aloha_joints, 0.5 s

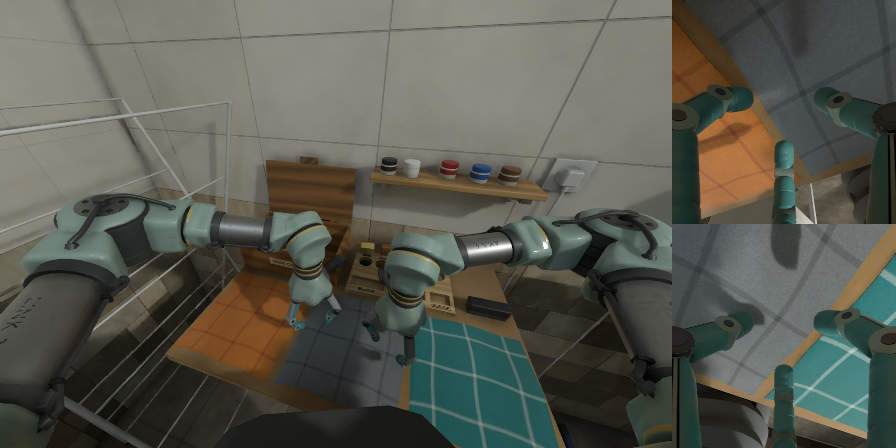R joints 96 38 -100 129 -121 99 -10, 375 -145 50, 0 0 -100, -34 -94 0, 54, tips 0 -35 146, 31 17 146, -30 17 146. L joints 98 18 -103 105 -113 92 -51, 449 30 51, 0 0 -100, -34 -94 0, 54, tips 0 35 146, 31 -18 146, -31 -18 147. Torso joints 297. Base. Head -3 33. Camera 115 -6 532, 83 -5 -55, -6 -100 0
[1.718, 0.311, -1.805, 1.834, -1.969, 1.612, -0.898, 0.38, 0.000, 0.035, 0.146, 0.031, -0.018, 0.146, -0.031, -0.018, 0.147, 1.670, 0.670, -1.743, 2.260, -2.112, 1.724, -0.168, 0.38, 0.000, -0.035, 0.146, 0.031, 0.017, 0.146, -0.030, 0.017, 0.146, 0.297, 0.000, 0.000, 0.000, -0.058, 0.579]

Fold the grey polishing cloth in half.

[1.663, 0.308, -1.831, 1.870, -2.025, 1.573, -0.831, 0.38, 0.000, 0.035, 0.147, 0.031, -0.018, 0.147, -0.030, -0.018, 0.146, 1.609, 0.678, -1.782, 2.260, -2.182, 1.686, -0.147, 0.39, 0.000, -0.035, 0.146, 0.031, 0.017, 0.146, -0.031, 0.018, 0.146, 0.297, 0.000, 0.000, 0.000, -0.058, 0.579]
